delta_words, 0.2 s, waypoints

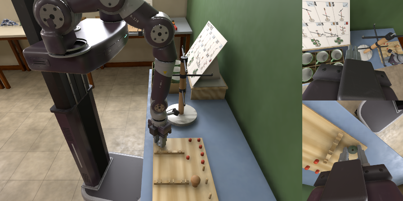R 12 660 595, 0 100 0, -69 0 72, 30. L 85 317 990, 73 63 -25, -32 0 -95, 4. Base. Camera 686, -2 58 81, 100 4 0

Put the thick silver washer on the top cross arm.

R up 34 away 6 ccw 1 close 12 L right 0 open 3 B500500500
